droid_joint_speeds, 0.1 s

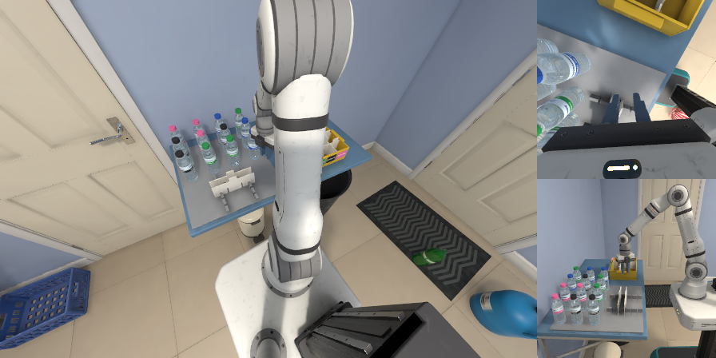R joints 20 15 121 0 44 48, 457 -149 154, 1 -1 -100, -93 -36 0, 24. Torso joints 529. Base. Camera -12 112 692, 52 -30 -80, -50 -86 0

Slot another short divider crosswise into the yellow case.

[-0.58, -0.12, 0.20, -0.02, -0.11, 1.32, 0.79, 0.000, 0.000, 0.000, 0.00]
